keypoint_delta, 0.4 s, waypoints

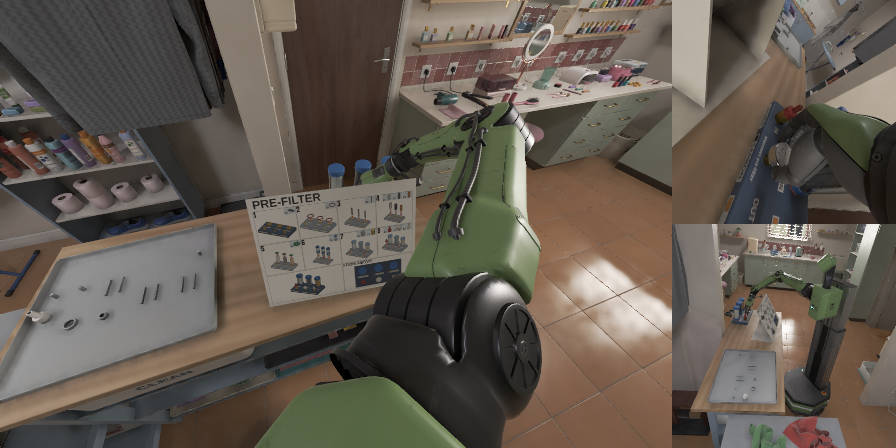R 118 542 612, -5 97 25, -99 -2 -11, 32, tips 14 22 124, 23 70 125, 6 70 125, -11 43 56. Base. Head -49 48. Camera 613, 0 75 66, 100 0 0

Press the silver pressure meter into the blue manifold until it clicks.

R500502500486501498515501503t502520495i499490498m500491497r500500500 B500500500 E500500
